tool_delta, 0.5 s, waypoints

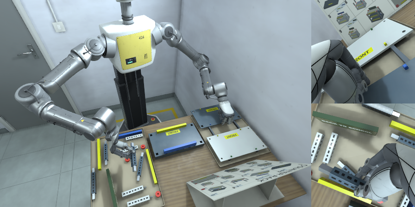R -138 729 388, 78 62 -9, -62 77 -16, 14, tips 16 38 136, 28 69 138, 7 69 139, -11 44 71. L 417 838 644, 5 98 -20, -27 21 94, 0, tips 22 -47 87, 19 -50 134, 7 -47 80, -11 -44 71. Base. Camera 871, -2 71 71, 100 2 0

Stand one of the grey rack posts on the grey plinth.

R487424518562502533486t505526491i498488497m499488495r500500500 L500500500t500500500i499499501m500501501r500500500 B500500500
